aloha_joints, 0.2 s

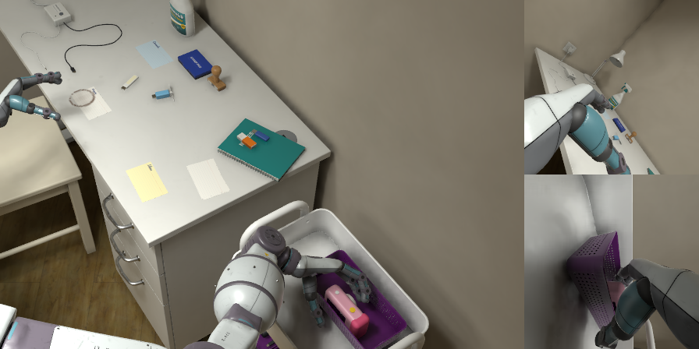R joints 101 40 -94 82 12 -83 47, 888 -397 4, 1 -79 -62, 100 -4 8, 100, tips 21 -2 153, 30 118 154, 6 118 154. L joints 11 9 37 134 37 -36 68, 559 479 170, 90 -40 -18, -42 -90 -8, 119, tips 21 13 152, 30 -130 154, 6 -130 154. Torso joints 368. Camera 211 -972 1521, 38 52 -77, 83 -56 3
[0.184, 0.157, 0.641, 2.337, 0.646, -0.628, 1.179, 1.00, 0.021, 0.013, 0.152, 0.030, -0.130, 0.154, 0.006, -0.130, 0.154, 1.769, 0.705, -1.643, 1.427, 0.208, -1.442, 0.821, 0.84, 0.021, -0.002, 0.153, 0.030, 0.118, 0.154, 0.006, 0.118, 0.154, 0.368]

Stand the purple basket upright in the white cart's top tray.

[0.184, 0.157, 0.641, 2.338, 0.646, -0.628, 1.179, 1.00, 0.021, 0.013, 0.152, 0.030, -0.130, 0.154, 0.006, -0.130, 0.154, 1.781, 0.716, -1.632, 1.449, 0.215, -1.456, 0.804, 0.84, 0.021, -0.002, 0.153, 0.030, 0.118, 0.154, 0.006, 0.118, 0.154, 0.368]
